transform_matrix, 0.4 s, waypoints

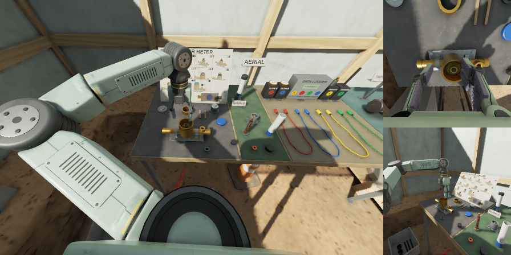R 647 65 120, 0 0 -100, -2 -100 0, 61. Camera 233 3 521, 65 3 -76, 4 -100 0
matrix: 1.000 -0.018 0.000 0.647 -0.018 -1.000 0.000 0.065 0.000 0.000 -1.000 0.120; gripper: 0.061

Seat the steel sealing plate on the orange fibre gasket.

matrix: 0.999 0.035 -0.002 0.769 0.035 -0.999 0.003 0.167 -0.002 -0.003 -1.000 0.088; gripper: 0.053
